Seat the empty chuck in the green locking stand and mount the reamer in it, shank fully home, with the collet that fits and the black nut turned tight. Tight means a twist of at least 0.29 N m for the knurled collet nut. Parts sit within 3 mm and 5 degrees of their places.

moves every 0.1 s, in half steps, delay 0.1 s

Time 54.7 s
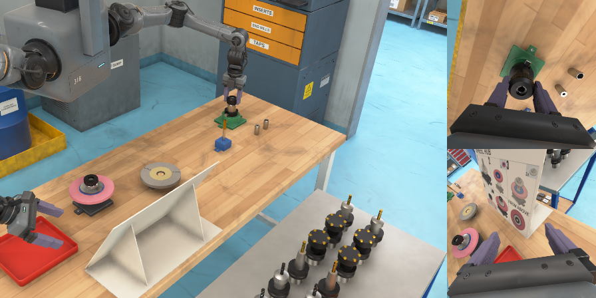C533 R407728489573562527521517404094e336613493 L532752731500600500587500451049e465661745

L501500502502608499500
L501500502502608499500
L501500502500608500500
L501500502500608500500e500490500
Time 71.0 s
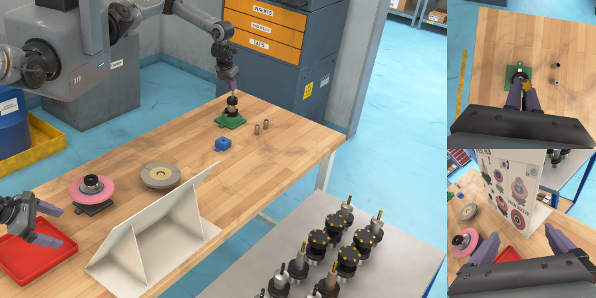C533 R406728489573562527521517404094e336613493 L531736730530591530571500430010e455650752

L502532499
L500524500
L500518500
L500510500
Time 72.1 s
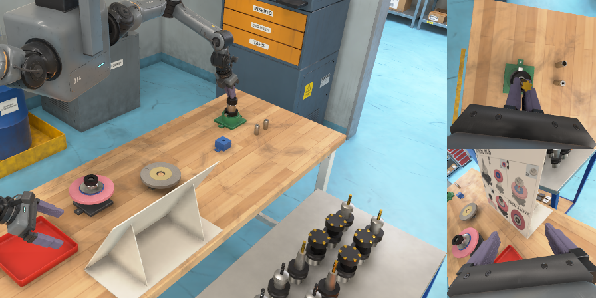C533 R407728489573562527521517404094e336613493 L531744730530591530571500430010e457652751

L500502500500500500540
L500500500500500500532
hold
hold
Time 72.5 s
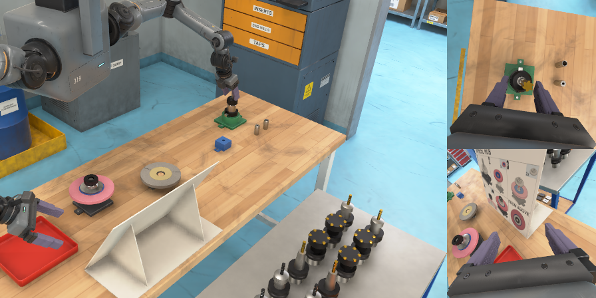C533 R406728489573562528521517404094e336613493 L531745730530591530571500430060e457653751

L500502500
L503516501501500497500
L503532503505500496500
L503538503505500496500
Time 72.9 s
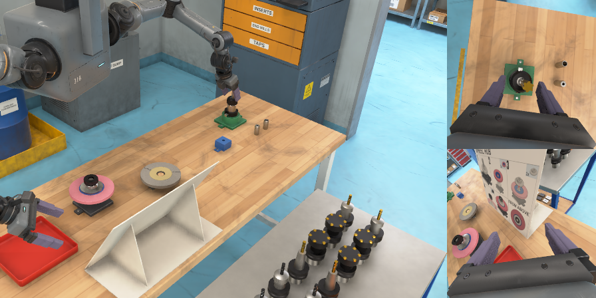C533 R407728489573562528521517404094e336613493 L531746730530590530571499430064e457653751

L503534503505500496500
L501520504503500497500
hold
hold
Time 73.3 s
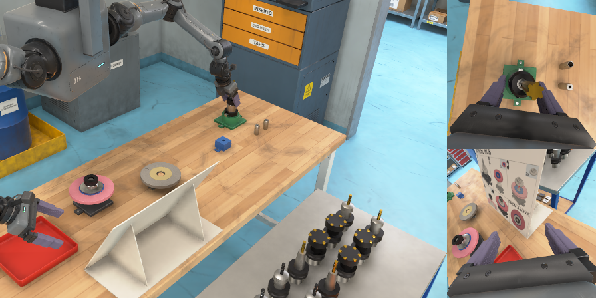C533 R406728489573562527521517404094e336613493 L532753731533589533571500430064e459656750

L502500499500500500460
L502500499500500500460
L500500500500500500460
L500500500
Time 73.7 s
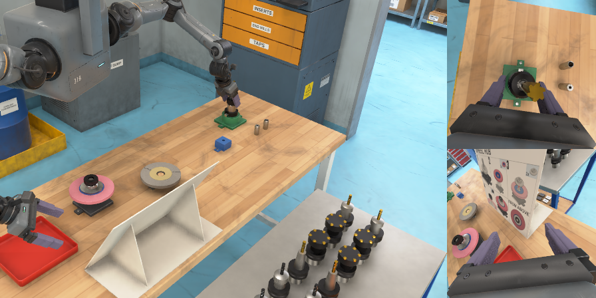C533 R406728489573562527521517404094e336613493 L532753731533588533571500430064e459656750

L500500500500500500460
L500500500500500500490
L500500500500500500490
L500500500500500500490
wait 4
L500500500500514500500
L500500500500530500500
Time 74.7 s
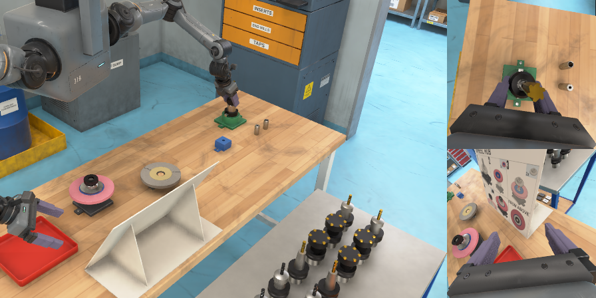C533 R406728489573562527521517404094e336613493 L532753731533588533571500430049e459656750

L500500500500536500500
L500500500500536500500
L499500498500538500500
L499500498500538500500
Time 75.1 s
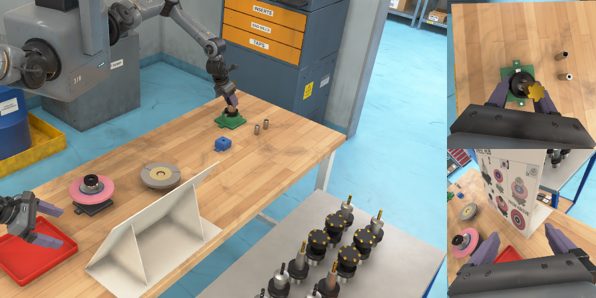C533 R406728489573562528521517404094e336613493 L532753731540588524552500414049e454651753

L499500498500536500500
L499500498500536500500
L499500498500536500500e480488509
L499500498500536500500
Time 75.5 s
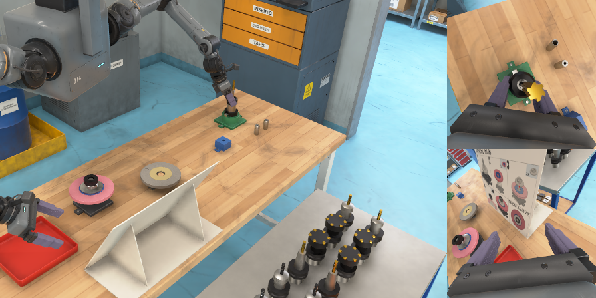C533 R407728489573562528521517404094e336613493 L532753731545588512526500403049e449646755

L499500498500536500500
L499500498500536500500
L499500498500538500500
L499500498500536500500
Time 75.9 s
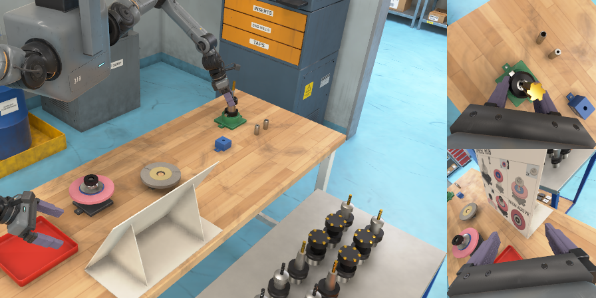C533 R407728489573562528521517404094e336613493 L532753731547588499499500400049e446644756

L499500498500528500500
L499500498500520500500
L500500500500494500500
hold
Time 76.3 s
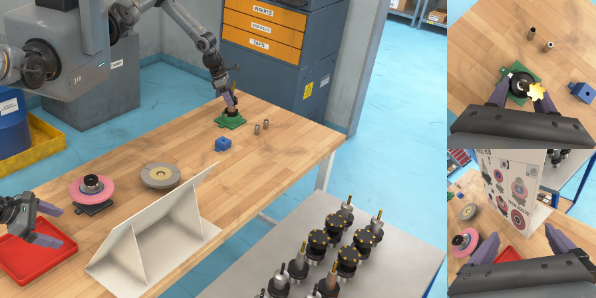C533 R407728489573562528521517404094e336613493 L532753731546588491480500402049e445643756

hold
hold
L500500500500498500500
L500500500500506500500
L500500500500522500500
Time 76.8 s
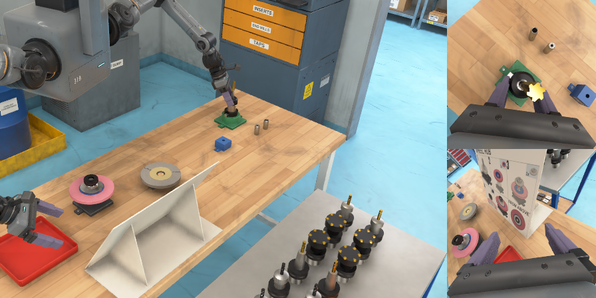C533 R406728489573562528521517404094e336613493 L532753731546588493485500401048e446643756

L500500500500534500500
L500500500500538500500
L500500500500542500500
L498500501500544500500
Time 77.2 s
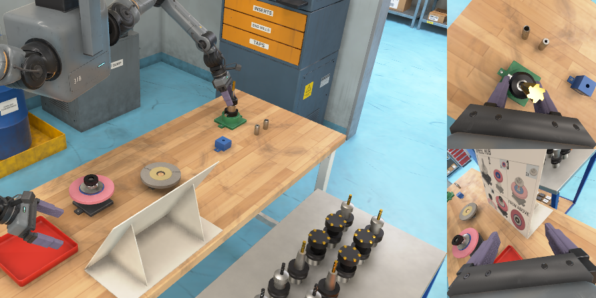C533 R407728489573562527521517404094e336613493 L532753731544588485468500405049e446642756

L496500501500536500500
hold
L498500501500508500500
hold
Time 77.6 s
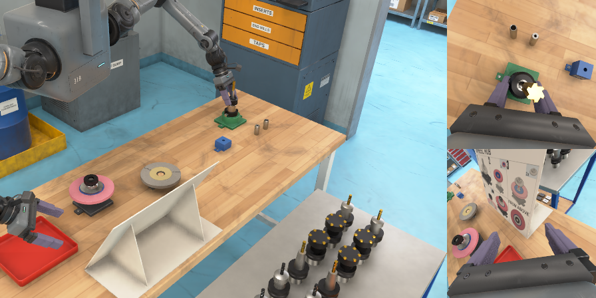C533 R406728489573562527521517404094e336613493 L532753731540588476448500414049e446643756

hold
L500500500500504500517
hold
hold
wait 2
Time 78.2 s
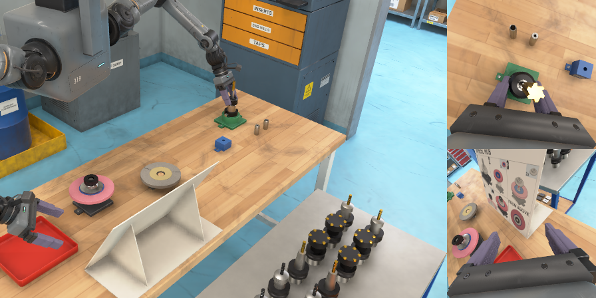C533 R406728489573562527521517404094e336613493 L532753731540588475448500415056e446643756

hold
L492490503500500500514
L484474510
L473456519
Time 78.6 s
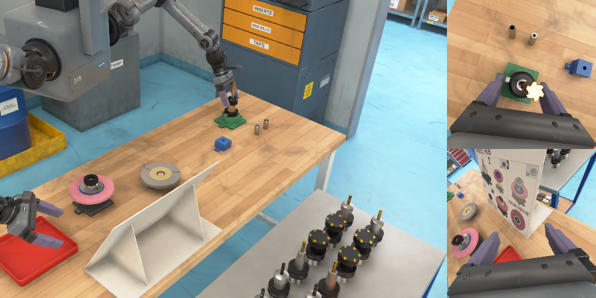C533 R407728489573562527521517404094e336613493 L532752731540588475447500415080e446642756

L462440525
L463438526500494500500
L470450522501482502500e455462504
L475462518500472504500
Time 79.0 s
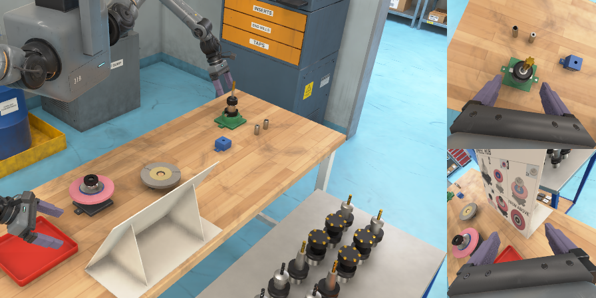C533 R406728489573562528521517404094e336613493 L524740736541588476449500414080e437631757

L477468519500470504500
L477468519501468504500
L477466519501468504500
L480470516501472504500
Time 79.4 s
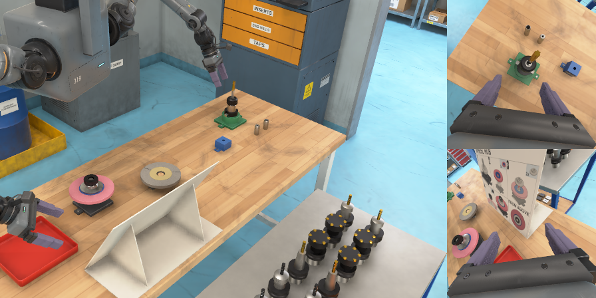C533 R406728489573562528521517404094e336613493 L519732740542590486470500405080e429625757

L484476514501476504500
L488484509501484502500
L495494504
hold
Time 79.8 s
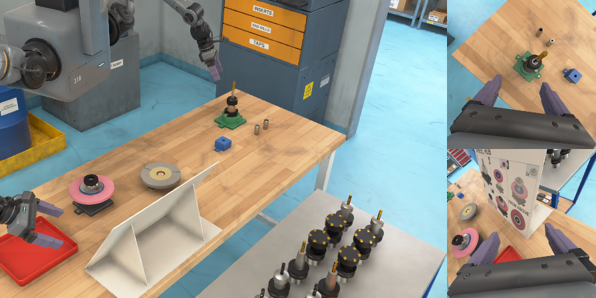C533 R407728489573562528521517404094e336613493 L515727743542590494487500401080e424621757

L500500500
hold
hold
hold
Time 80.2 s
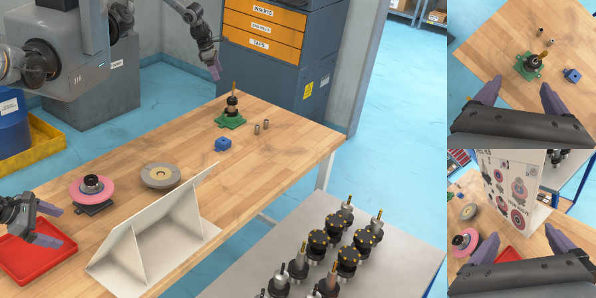C533 R406728489573562528521517404094e336613493 L515727743542590494487500401080e424621757

hold
hold
hold
hold
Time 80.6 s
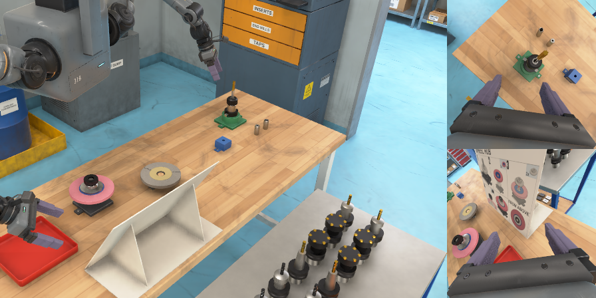C533 R406728489573562527521517404094e336613493 L515727743542590494487500401080e424621757

done
